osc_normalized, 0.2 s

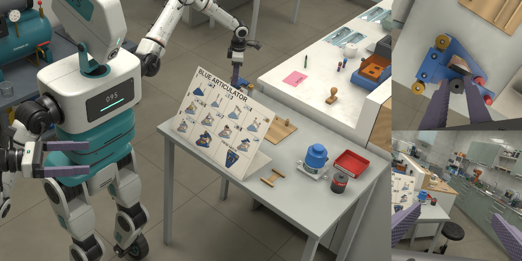R 340 -254 1247, 59 80 -7, 79 -56 23, 128. L 146 694 974, 1 1 -100, 61 -79 0, 26. Base. Camera 1234 -819 2218, -50 58 -64, 73 68 5

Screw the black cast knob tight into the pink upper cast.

[0.000, 0.000, 0.000, 0.000, 0.000, 0.000, -1.00, 0.001, -0.003, -0.027, 0.000, 0.000, 0.000, 0.99, 0.000, 0.000, 0.000]
